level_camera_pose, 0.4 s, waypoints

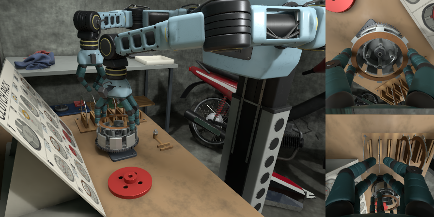R -244 246 798, 0 100 0, 87 -1 50, 12, tips 19 -14 131, 19 14 131, -19 14 131, -19 -14 131. L -123 300 636, 0 100 0, -96 0 28, 99, tips 19 57 133, 19 -58 133, -19 -58 133, -19 57 133. Base. Camera 391, 2 37 93, 100 -6 0
R439561450500600500587499550012t500500500i500500500m500500500r500500500 L469575409500600500404500528099t500500500i500500500m500500500r500500500 B500500500

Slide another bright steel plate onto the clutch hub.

R439570450500600500587500549009t500502500i500497500m500498500r500502500 L469578409501600501404500527084t499489503i501521502m501518503r501482503
